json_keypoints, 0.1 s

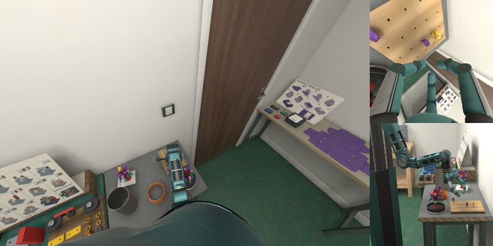R 489 222 111, 65 7 -76, 76 -16 63, 27, tips 0 -22 153, 19 11 152, -19 11 152. Base. Head 20 47. Camera 105 27 880, 64 23 -73, 34 -94 0
{"arm": {"points": [410.9, 213.7, 201.9, 471.1, 225.6, 96.1, 506.7, 218.2, 125.9], "thumb": [0.0, -22.1, 153.0], "index": [18.6, 10.8, 152.1], "middle": [-18.9, 10.9, 152.4]}, "base": [0.0, 0.0, 0.000], "head": [0.348, 0.819]}

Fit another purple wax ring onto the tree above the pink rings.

{"arm": {"points": [425.9, 227.8, 203.9, 476.8, 236.3, 93.0, 511.8, 216.3, 117.6], "thumb": [0.0, -22.3, 153.1], "index": [19.0, 10.4, 152.0], "middle": [-18.7, 11.0, 152.4]}, "base": [0.2, 0.0, 0.000], "head": [0.350, 0.820]}
